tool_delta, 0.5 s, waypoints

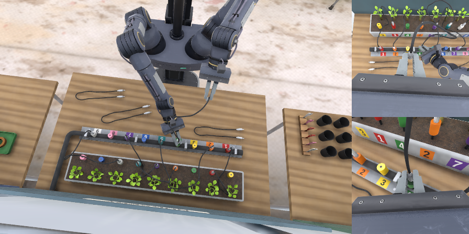R 62 1069 259, 32 61 -72, -92 0 -40, 11. L 167 755 372, -12 79 -60, -98 0 20, 10. Base. Camera 1957, 4 94 35, 100 -5 0

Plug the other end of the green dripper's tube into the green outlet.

R474498510501495500489 L500500500501499500490 B500500500
